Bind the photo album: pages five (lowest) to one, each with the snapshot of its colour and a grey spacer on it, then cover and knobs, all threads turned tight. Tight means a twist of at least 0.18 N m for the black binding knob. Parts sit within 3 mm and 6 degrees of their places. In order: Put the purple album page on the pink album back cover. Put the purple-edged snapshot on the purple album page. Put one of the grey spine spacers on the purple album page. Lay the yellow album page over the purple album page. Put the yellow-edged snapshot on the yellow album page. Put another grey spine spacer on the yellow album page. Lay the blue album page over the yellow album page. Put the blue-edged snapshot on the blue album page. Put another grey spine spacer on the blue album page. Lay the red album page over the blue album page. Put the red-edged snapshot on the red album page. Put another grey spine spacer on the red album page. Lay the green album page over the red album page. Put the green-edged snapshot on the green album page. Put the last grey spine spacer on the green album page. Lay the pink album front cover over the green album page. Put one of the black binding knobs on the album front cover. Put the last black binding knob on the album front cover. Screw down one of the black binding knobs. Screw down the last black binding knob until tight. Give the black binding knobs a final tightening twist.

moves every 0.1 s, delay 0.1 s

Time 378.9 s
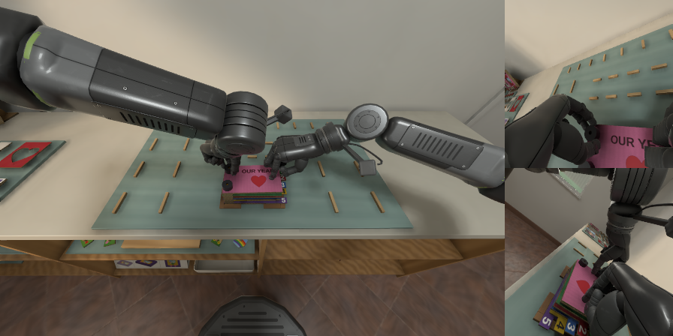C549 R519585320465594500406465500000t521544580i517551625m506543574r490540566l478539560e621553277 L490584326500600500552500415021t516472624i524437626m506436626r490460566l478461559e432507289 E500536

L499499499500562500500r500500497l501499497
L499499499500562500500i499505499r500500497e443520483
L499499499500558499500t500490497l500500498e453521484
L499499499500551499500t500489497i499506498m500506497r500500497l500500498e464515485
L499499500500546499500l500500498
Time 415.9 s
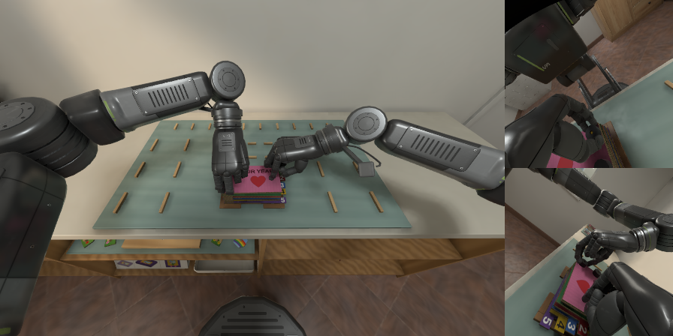C548 R519586321463593501407463500000t521544580i517551625m506543574r490540566l478539560e621554278 L489585314500600500494500600019t524470624i525436626m504437625r491460559l479461554e426540301 E500536

Lt499503500i500498500m500498500
Lt497507500i500493499m501493499r500500502l500500502
L499500500t495505500i499494499m501493499r500500503l500501504
Lt494503500i499497500m502495500r500500503
Ri499503500 Lt495501500l500500503
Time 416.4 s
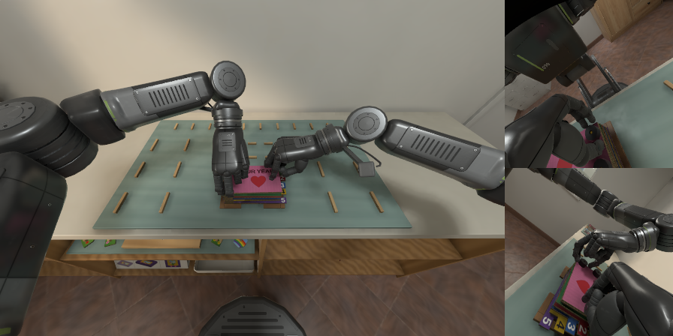C548 R519586321463593501407463500000t521544580i517551625m506543574r490540566l478539560e621554278 L489585314499600500494500600032t519476624i524429625m505429625r491460562l479461557e426540301 E500536

Lm501501500r499500502
Lt498500500m500501500r499500502
Lr500500502l500500501
Lr500500502
hold
L499500501500499499500
R498512500 L499500501500491499500
R498507500500500497500 L499500500500481500500e485498495
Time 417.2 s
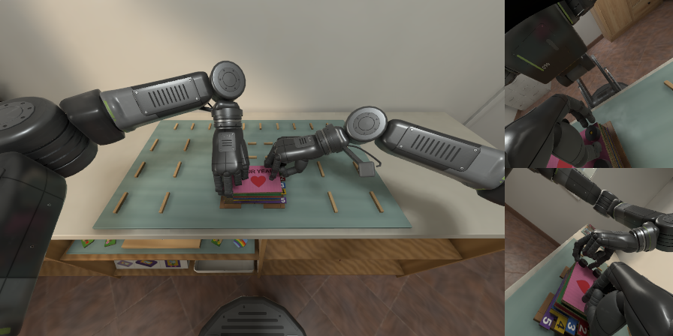C548 R519586321463593501407463500000t521544580i517551625m506543574r490540566l478539560e621554278 L489585314500600500493500600032t515477624i524430626m506430625r490460565l478461559e425540301 E500536

R498500500 L499499500500468500500
R498494500 L499498499500458500500e464496485
R498486500 L499498499500457499500
R499478499501501499500 L499498498500464499500
R507473498501504498500i500501500e505482494 L499499498500478499500
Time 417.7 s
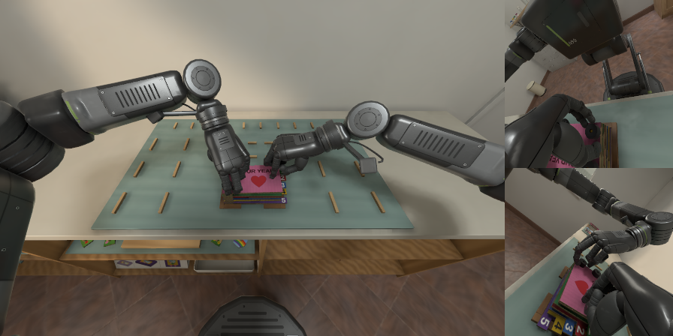C549 R519584320465594500406465500000t521544580i517549625m506543574r490540566l478539560e621551277 L489584313500600500445500584032t515477624i524430626m506430625r490460565l478461559e414538295 E500536

R517472497500508496500i500499500 L500499498500490500500
R531476497499512494500
R541483496499516492500
R547488496498518491500
R547489496498519491500
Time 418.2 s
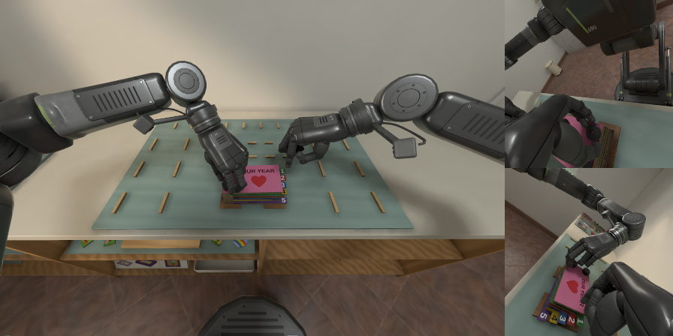C549 R532572319474596505405474517000t521544580i517548625m506543574r490540566l478539560e629542266 L489584313500600500430500571032t515477624i524430626m506430625r490460565l478461559e410538293 E500536

R547489496497519491500e518492467
R547490496497518491500e515492469
R548490496496518490500
R546490496496518491500
R542490497495517492500
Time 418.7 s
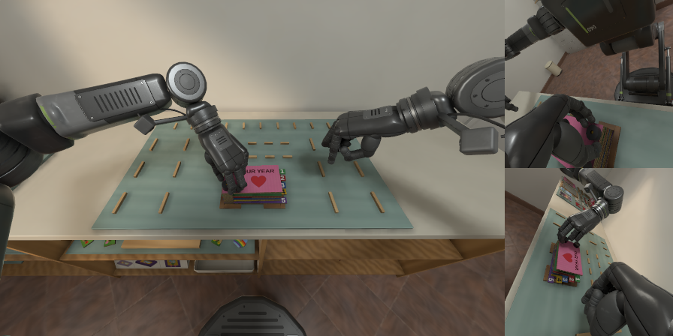C549 R553568318489599506411487544000t521544580i517548625m506543574r490540566l478539560e635540253 L489584313500600500430500571032t515477624i524430626m506430625r490460565l478461559e410538293 E500536

R537491498496515493500 L499500499
R529493498496512494500
R520495498498508496500
R510497498498504498500
hold
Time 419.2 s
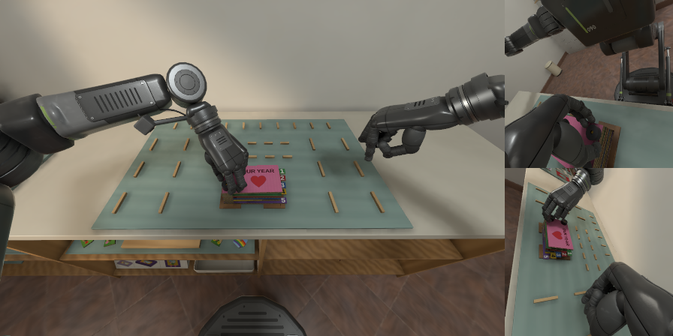C549 R571564316499600501423499564000t521544580i517548625m506543574r490540566l478539560e638540246 L489584313500600500430500571032t515477624i524430626m506430625r490460565l478461559e409538293 E500536

hold
hold
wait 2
R497499500 L499499498
hold
hold
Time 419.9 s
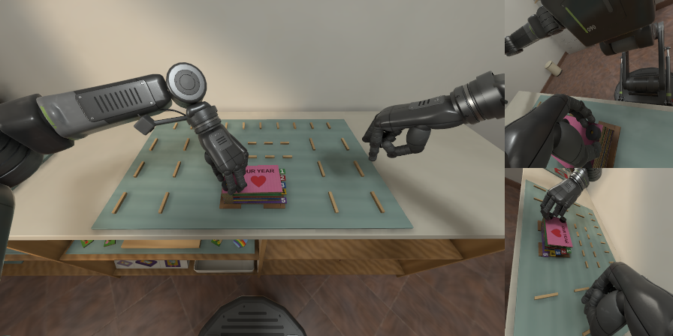C549 R572564316500600500424500565000t521544580i517548625m506543574r490540566l478539560e638540246 L489584313500600500430500571032t515477624i524430626m506430625r490460565l478461559e409539293 E500536

hold
L499500498i500502500
Lt500496500i500506500m500504500
hold
Lt500496500i500506500m500504500
Lt500496500i500506500m500504500
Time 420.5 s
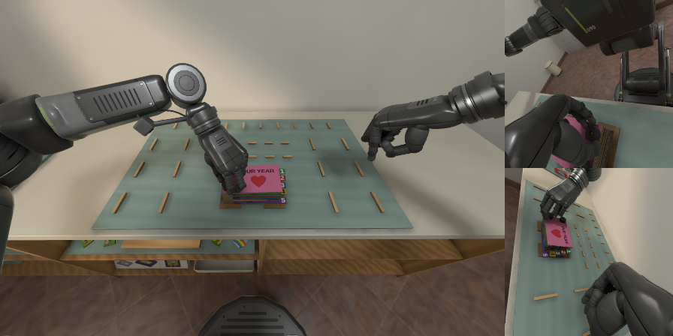C549 R571564317500600500424500565000t521544580i517548625m506543574r490540566l478539560e638540246 L489584313500600500430500571025t515474624i524435626m506433625r490460565l478461559e409539293 E500536

L499499499500501500500t500501500i500506499m500504500
Li500501499m500504500
L499499499500501500500t500495499i499505499m500501499
L498499500500505500500t501483496i498510497m500506497r500499498l501500498
R498499499 L498499500500510500500t502474492i498514495m500510495r500500497e508498504
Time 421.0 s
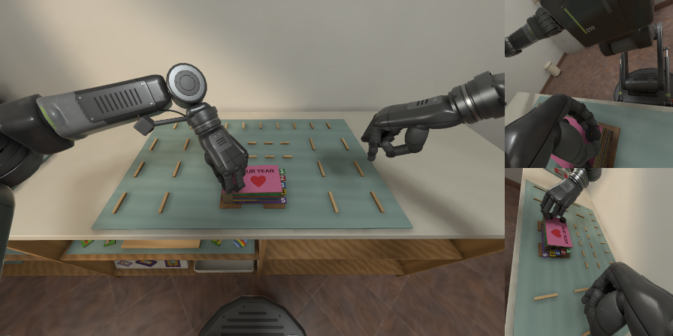C549 R571564317500600500424500565000t521544580i517548625m506543574r490540566l478539560e638540246 L489584313500600500430500572022t515474624i524438626m506436625r490460565l478461559e409539293 E500536

L499499499500516500500t502481494i498512496m500509496r500500497l501499497
L499499499501521500500t501481494i498513496r500500497
L499499499500524500500t500478492i497514495m500510496r500500497l501499498
L499499499500523500500t499475491i497516494m500510496r500500497l500500498
L498499499500520500500t498474490i497517493r500500497l500500498e517499507
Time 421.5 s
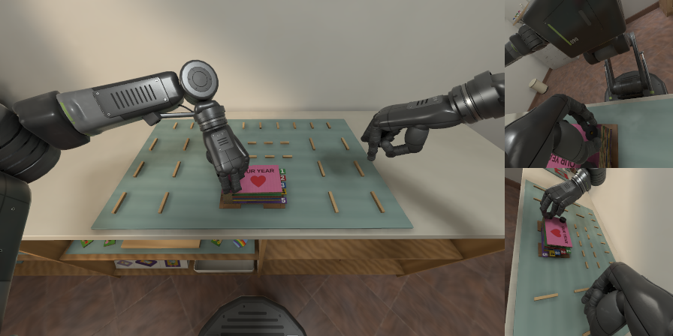C549 R571564316500600500424500565000t521544580i517548625m506543574r490540566l478539560e638540246 L489584313500600500455500589018t520471624i524438626m506438624r490460561l479460555e417539297 E500536

L498499499500516500500t496474490l500500498
Lt494474490r500499498l500499498
L499499499500504500500
hold
Lt493475491i497515495m500511496r500499499l500499499
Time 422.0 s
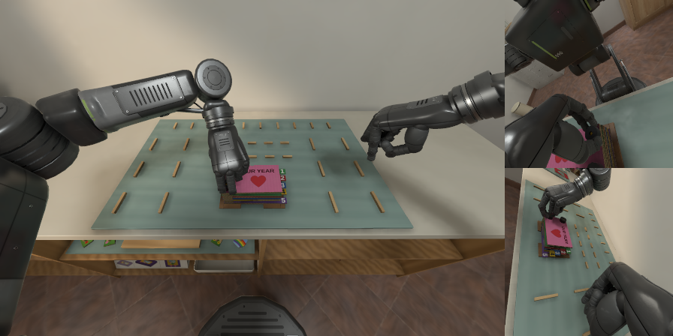C549 R571564316500600500424500565000t521544580i517548625m506543574r490540566l478539560e638540246 L489584313500600500472500596016t521470624i525440625m506438624r490459558l478459552e420539298 E500536

hold
Lt496487496i498507498m500505498
Lt501500500i499500500m500500499r500501501l500501501
Lt500501500i500499500m500499500
Lt500501500i500498500m500499500
Lt500502500m500498500
Lt500503499i500498499
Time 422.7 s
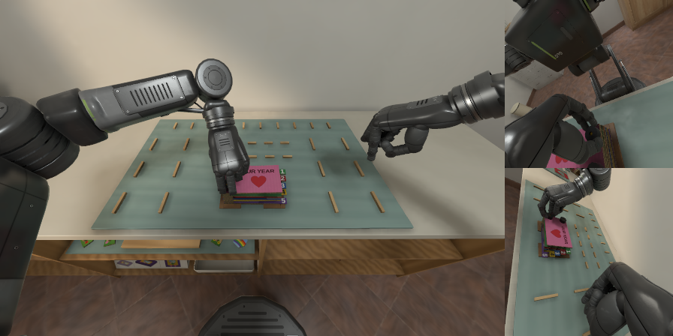C549 R571564316500600500424500565000t521544580i517548625m506543574r490540566l478539560e638540246 L489584313500600500472500596020t521472624i525437626m506436625r490460558l478459553e421539298 E500536

Lt497505500i500493499m500494500r500500502l500500502
Lt496503500i499493500l500500503
Lt496502500m501497500r500499504l500500503
Lt497501500r500500504l500500503
hold
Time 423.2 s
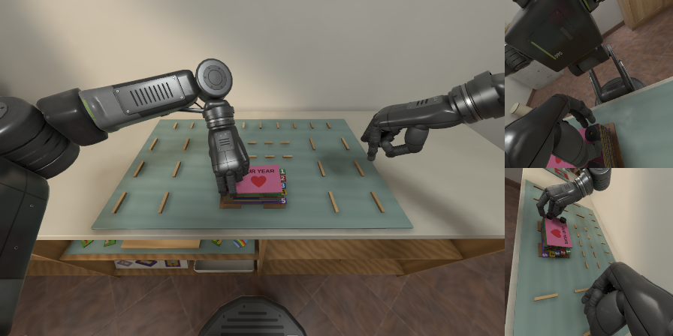C549 R571564316500600500424500565000t521544580i517548625m506543574r490540566l478539560e638540246 L489584313500600500472500596031t517476624i524430625m506430625r491459560l478459555e421539298 E500536

Lr500501504l501501503
hold
Lt499500500l501501502
hold
hold
L499494499
